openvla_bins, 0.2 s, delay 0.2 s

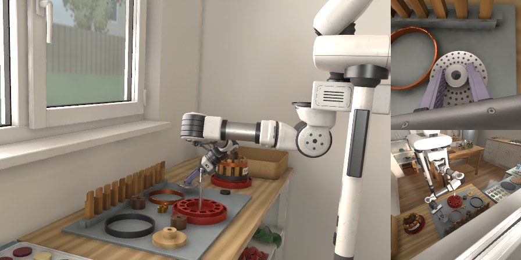R -28 206 1589, -74 66 14, 6 -14 99, 33. Base. Camera 494, 5 -99 -14

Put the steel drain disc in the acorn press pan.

129 115 105 124 199 138 0 128 128 128
